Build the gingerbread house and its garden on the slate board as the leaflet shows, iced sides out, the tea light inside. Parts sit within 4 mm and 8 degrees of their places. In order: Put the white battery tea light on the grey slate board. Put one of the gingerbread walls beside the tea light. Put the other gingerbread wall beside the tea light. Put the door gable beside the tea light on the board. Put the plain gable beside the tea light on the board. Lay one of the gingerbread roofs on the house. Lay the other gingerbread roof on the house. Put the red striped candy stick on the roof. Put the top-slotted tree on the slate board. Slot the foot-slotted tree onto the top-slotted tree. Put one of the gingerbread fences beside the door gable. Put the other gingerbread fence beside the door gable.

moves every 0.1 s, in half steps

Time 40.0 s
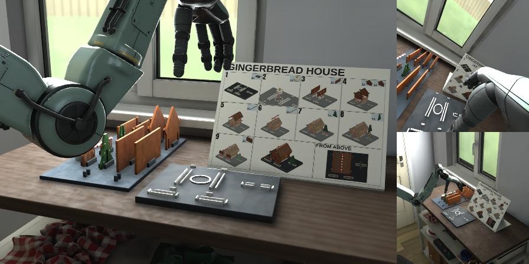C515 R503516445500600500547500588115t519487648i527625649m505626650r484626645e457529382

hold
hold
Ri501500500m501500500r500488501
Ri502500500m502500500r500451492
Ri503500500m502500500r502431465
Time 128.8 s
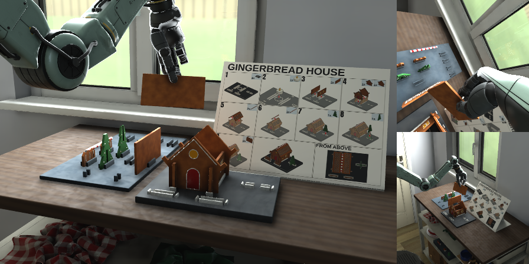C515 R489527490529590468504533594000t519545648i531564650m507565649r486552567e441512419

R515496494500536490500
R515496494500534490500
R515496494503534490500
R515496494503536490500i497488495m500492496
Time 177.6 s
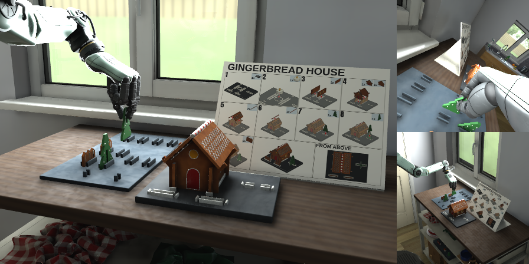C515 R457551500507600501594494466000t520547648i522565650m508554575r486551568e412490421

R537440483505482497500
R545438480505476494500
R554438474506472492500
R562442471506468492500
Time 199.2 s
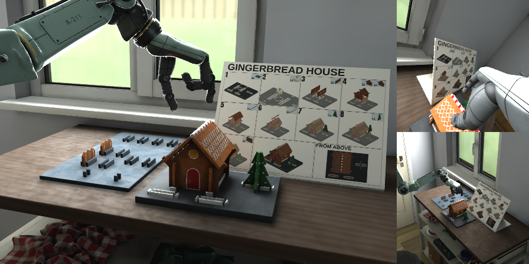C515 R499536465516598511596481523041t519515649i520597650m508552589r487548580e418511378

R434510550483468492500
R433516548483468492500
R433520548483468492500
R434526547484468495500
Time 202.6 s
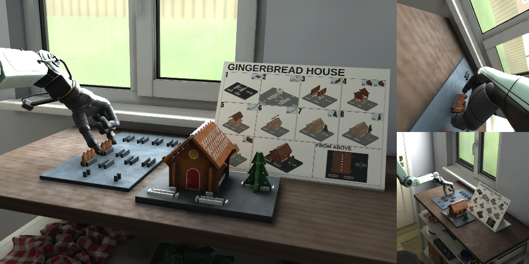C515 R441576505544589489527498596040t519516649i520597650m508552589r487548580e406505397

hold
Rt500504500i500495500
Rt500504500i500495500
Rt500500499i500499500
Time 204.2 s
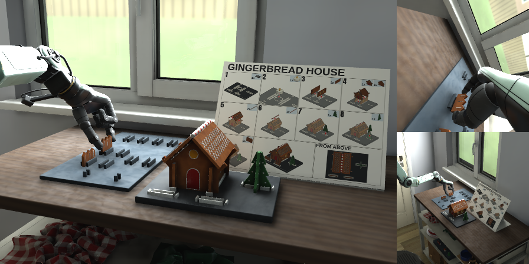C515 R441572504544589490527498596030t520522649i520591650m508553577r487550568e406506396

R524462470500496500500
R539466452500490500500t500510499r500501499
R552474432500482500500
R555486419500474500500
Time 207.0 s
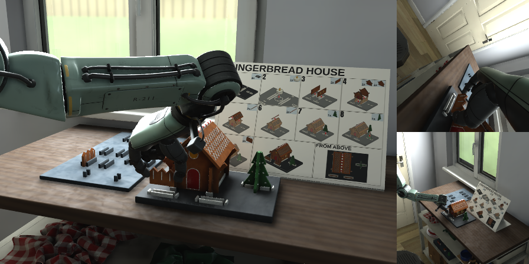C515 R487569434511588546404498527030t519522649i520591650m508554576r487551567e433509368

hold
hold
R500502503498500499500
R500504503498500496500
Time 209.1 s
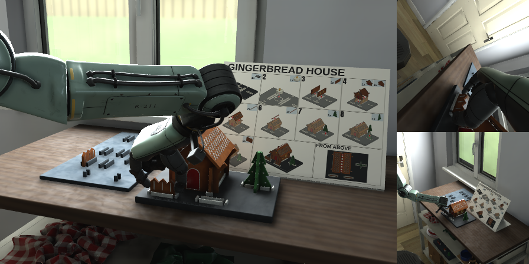C515 R487575434511590543404498528032t519521649i520591650m508554576r487551567e435509369

hold
Rt500499500i500501500
Ri500501500
Rt500497500i500503500
Rt500494500i500505500m500499504r500499504
Rt501495500m500499508r500499506
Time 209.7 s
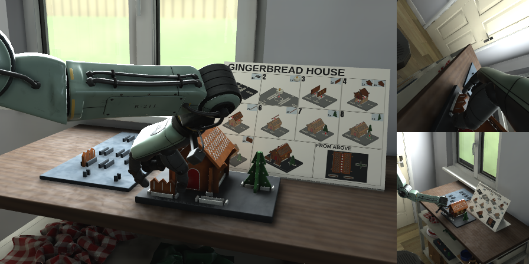C515 R487575434511590543404498528038t519517649i519595650m508553577r487551568e435509369

Rt501498500m500498509r500499506
Rm500500507r500499506
Rm500500505r500499506
Rm500501503r500499505
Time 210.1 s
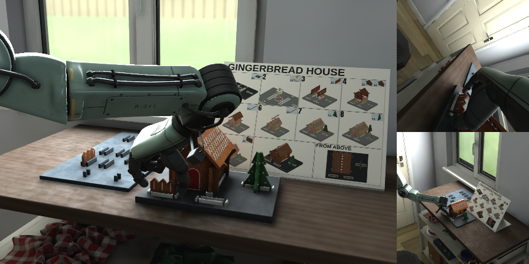C515 R487575434511590543404498528040t520515649i519597650m508552588r487549578e435509369

Rt500501500r500499503
Rm500500501
R500498500
R500492500
R500486500
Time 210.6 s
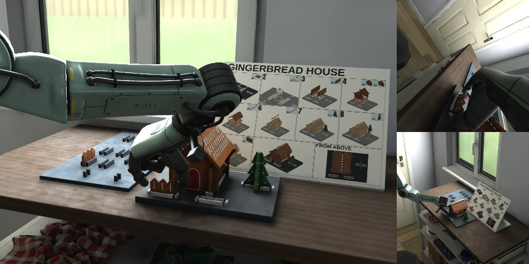C515 R487574434511590543404498528040t520515649i519597650m508552589r487548580e435509369

R499474502497502500500
R496464505496504502500
R491468511492510504500
R486476517486518504500
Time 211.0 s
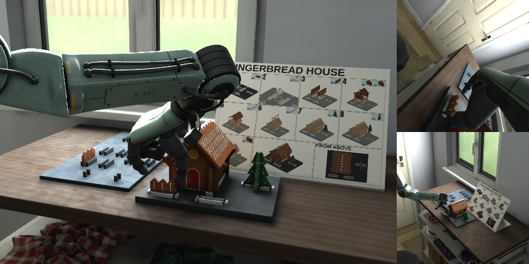C515 R486568434511591541405498530040t520515649i519597650m508552589r487548580e433509369

R481486521482524506500
R478494521481528508500
R479498519481530505500
R479498519481530505500
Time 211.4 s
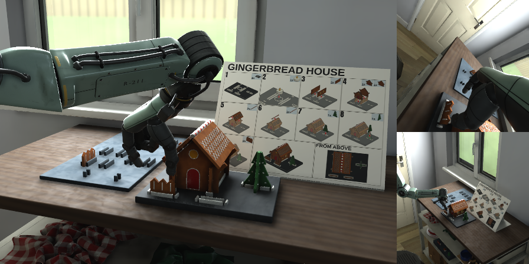C515 R482566438513596525413500548040t520515649i519597650m508552589r487548580e429510370

R479498519482530506500
R481496518483532505500
R481496518485532503500
R479498516485532503500
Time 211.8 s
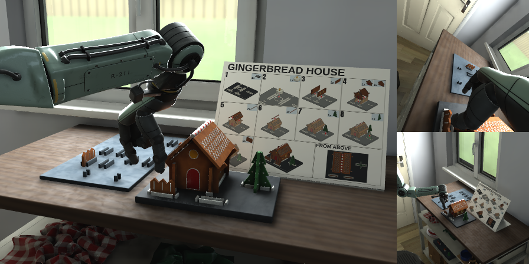C515 R477565442514599505429506570040t520515649i519597650m508552589r487548580e426511370

R479498516485534503500
R482496516487534503500
R482496516489532501500
R480496515489534501500
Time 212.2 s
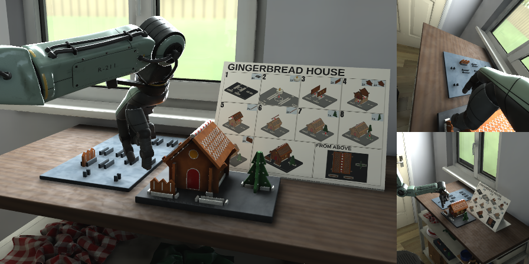C515 R473565445511599491449514585040t520515649i519597650m508552589r487548580e422512370

R480498515489534501500
R483498515489534501500
R483498515492536501500
R483498515493536499500
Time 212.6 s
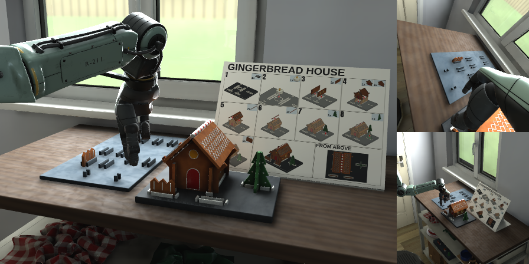C515 R468564448506598480474521594040t520515649i519597650m508552589r487548580e419512370

R483498515493534499500
R483498515494534501500
R483498515496536499500
R483500515496536499500
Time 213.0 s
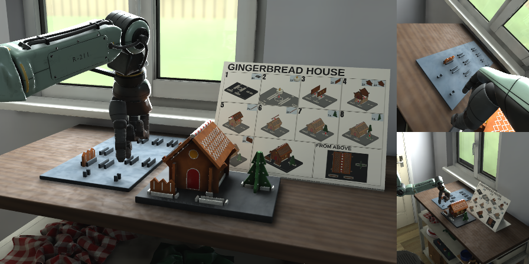C515 R465564450500597474498526597040t520515649i519597650m508552589r487548580e416513370

R484500513496536499500
R484500513497536497500
R483500512500536497500
R483500512500536497500
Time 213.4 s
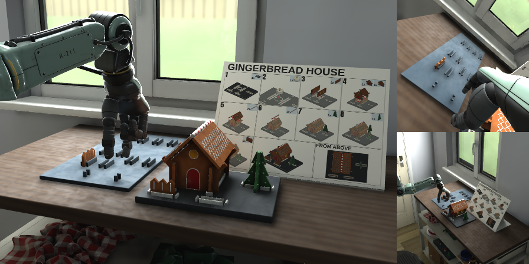C515 R460564454493596473529528592040t520515649i519597650m508552589r487548580e413513369

R484502513500536497500
R483502515501536498500
R483502515503536497500
R484500513503536497500
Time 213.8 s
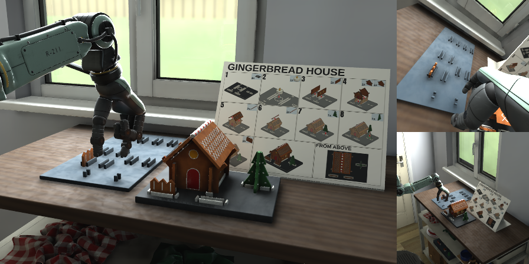C515 R456564457487596476554527580040t520515649i519597650m508552589r487548580e411513369

R484500510504536495500
R483502512504536495500
R483504512504534495500
R483504512507534495500
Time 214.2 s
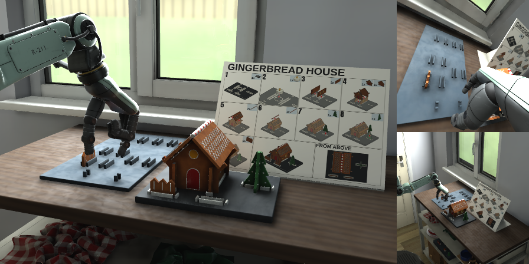C515 R453565460485597483575523562040t520515649i519597650m508552589r487548580e409514369

R483504512507536495500
R483502512508536493500
R482502513509534495500
R482504513509534495500
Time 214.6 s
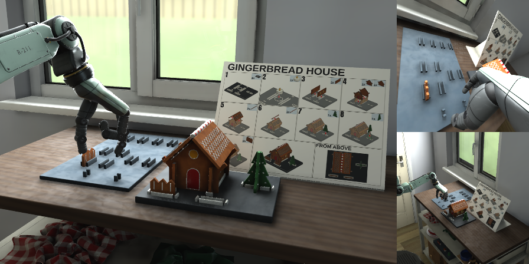C515 R449565463486599492589516543040t520515649i519597650m508552589r487548580e407514368

R483504512511534493500
R482504513512534492500
R482506513513532493500
R482506513513532493500
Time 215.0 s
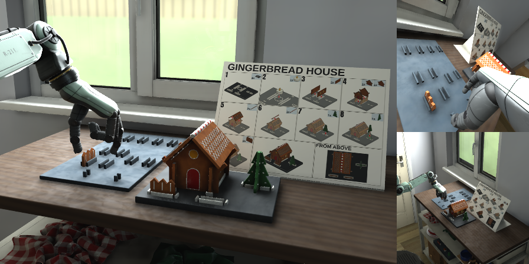C515 R445566467491599506598508517040t520515649i519597650m508552589r487548580e406514369

R480504512513532493500
R479504514515532494500
R479506514518532494500
R479506514518530494500
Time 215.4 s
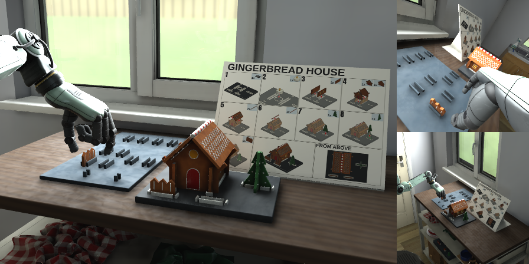C515 R441568470500598519600502492040t520515649i519597650m508552589r487548580e404513371

R476504514519530492500
R476504514519530492500
R477506512521528494500
R477504512519524495500
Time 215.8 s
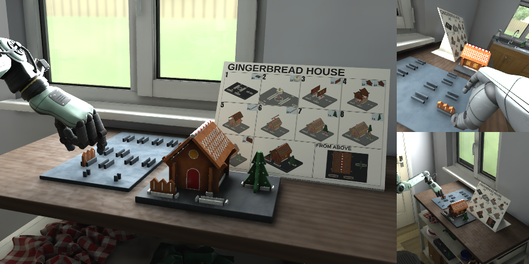C515 R436568473511594533595499469040t520515649i519597650m508552589r487548580e402513374

R482502509515518497500
R488502506510512498500
hold
hold
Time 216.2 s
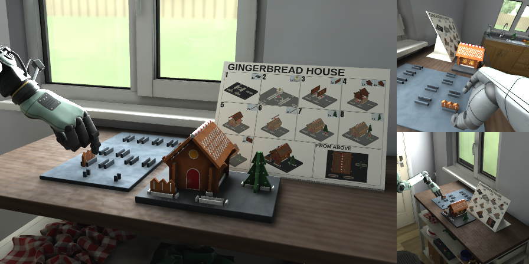C515 R433569475517590539592500460040t520515649i519597650m508552589r487548580e401512376

hold
R502504501t500503500i500497500
R500510503t500507500i500493500
R499514507t500510500i500490500
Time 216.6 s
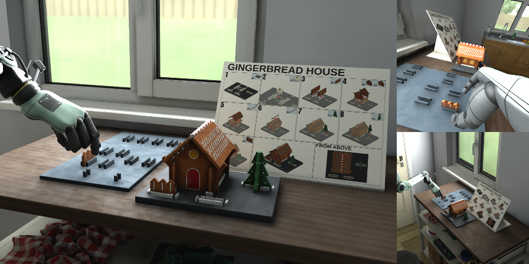C515 R433570475517591539592500460035t520518649i519593650m508552589r487548580e401512377

R501520511t500511500i501489500
R502520510t500511500i501489500
R502518507t500510499i501489500
R502512507t500509500i500495500
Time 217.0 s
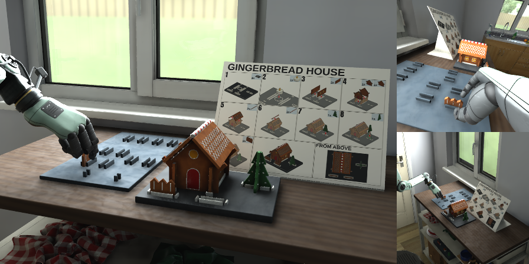C515 R434574478517591539592500460014t520532649i521579650m508552589r487548580e401512379

R502506504t500504500i500495500
Rt500503500
Rt500502499i501496499
R500500500t500507498i501492498m500500497r500500497
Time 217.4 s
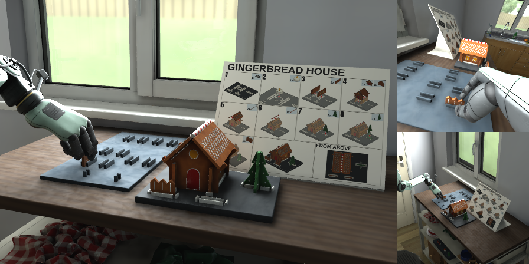C515 R434575478517591539592500460006t520537649i521574650m508552589r487548580e401511380

Rt499500500i500499500m500501500r499500500
Rt500502500i500498500m500500499r500500499
R500500500t500499501i500502501m500500502r500500502
Rt500503501i500498501
Rt500504501i500497501r500500501
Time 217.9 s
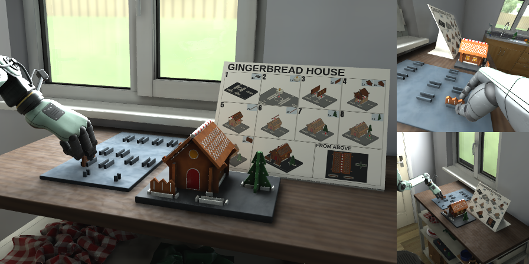C515 R434575478517591539592500460002t520540649i521571650m508552589r486548580e401511380

Rt500505500i501495500
Rt500506500i501494500
Rt500506500i501494500
Rt500502499i500497499
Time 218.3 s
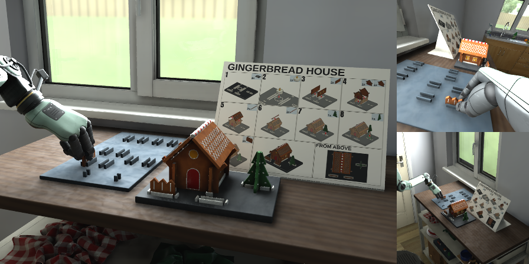C515 R434575478517591539592500460000t520545650i522567651m508552590r486548580e401511380

Rt500506497i501494497m500500498r500500498
Rt501510496i502491496m500499496r500500496
Rt501514495i501493496
Rt501513496i501494497m500500496r500500496
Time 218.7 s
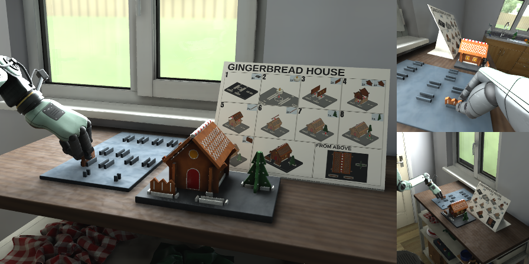C515 R434575478517591539592500460000t520543649i523563651m508552587r486548577e401511380

Rm500500496r500500497
Rt502510497i502490496m500500496r500500497
Rt501509497m500500496r500501497
hold
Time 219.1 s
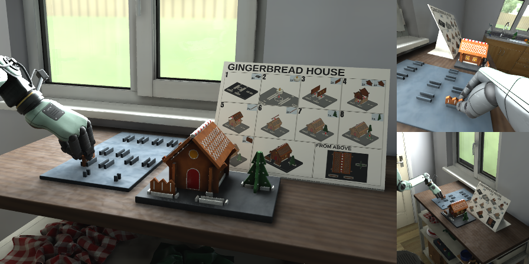C515 R434575478517591539592500460000t519547648i522566650m508552581r486549572e401511380

R500496500m500500496r500501497
R502488501
R503472500m500501497r500501497
R507456495500498500500
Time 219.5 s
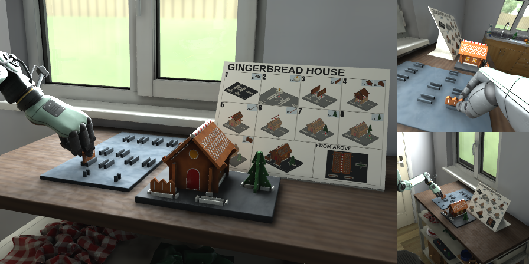C515 R434572478517591539592500460000t519546648i522566650m508552577r486550569e401512379

R517444485500492500500
R527440473497486500500t502509497m500501499r500501499
R541452459497476500500
R551468446499468502500
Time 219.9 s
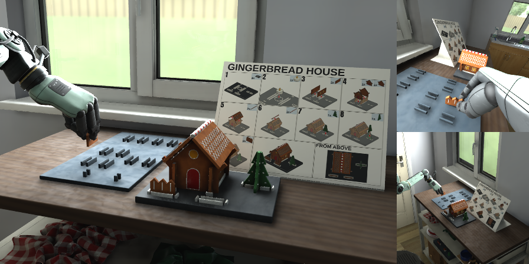C515 R440560473511591539596500471000t520546648i522566650m508554576r486551567e403514369

R556478440499466502500
R559480440499466502500
R556484443500466500500
R554486446500466500500
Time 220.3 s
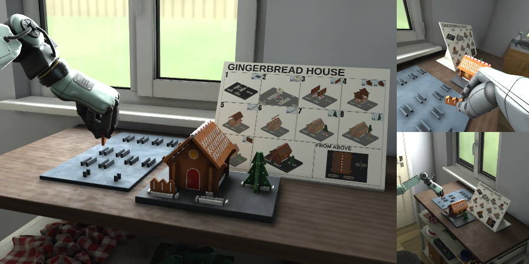C515 R452556459499592539600502498000t520546648i522566650m508554576r486551567e402515350

R550488451500468500500
R549488455503470500500
R548490456503472500500
R548492456500474500500
